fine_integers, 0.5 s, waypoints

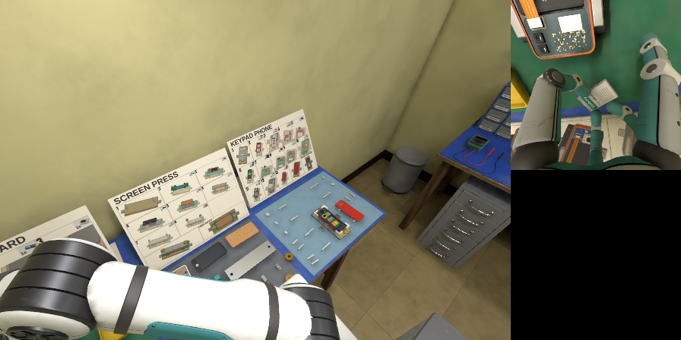R 445 519 41, 0 0 -100, 86 51 0, 34, tips 0 -25 133, 94 -30 143, 15 21 133, -14 21 133, -97 -32 141. Base. Camera 8 141 849, 58 -44 -69, -60 -80 0
44514,51943,4123,15562,27282,27,3447,0,-2521,13280,9418,-3014,14273,1467,2051,13276,-1437,2078,13256,-9683,-3164,14107,0,0,0

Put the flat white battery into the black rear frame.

45388,47898,6340,14807,27699,-25,1979,0,-2181,13042,9374,-2984,14299,1435,1675,13081,-1372,1799,13133,-9312,-3084,14340,-1,-5,0
